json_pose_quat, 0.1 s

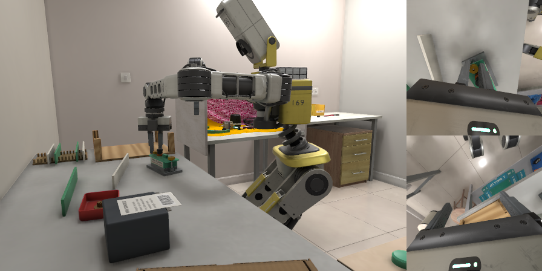R 309 -172 915, 0 0 -100, 0 100 0, 110. L 453 129 804, 1 -1 -100, -100 7 -1, 20. Base. Camera 284 1124 1022, 0 -99 -17, -100 1 -2
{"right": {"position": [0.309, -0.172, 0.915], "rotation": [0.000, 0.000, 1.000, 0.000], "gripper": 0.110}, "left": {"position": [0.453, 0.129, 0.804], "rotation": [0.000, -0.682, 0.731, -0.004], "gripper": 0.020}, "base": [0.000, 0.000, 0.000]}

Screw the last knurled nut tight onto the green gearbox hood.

{"right": {"position": [0.310, -0.171, 0.915]}, "left": {"position": [0.451, 0.132, 0.802], "rotation": [0.000, -0.682, 0.732, 0.003], "gripper": 0.000}}
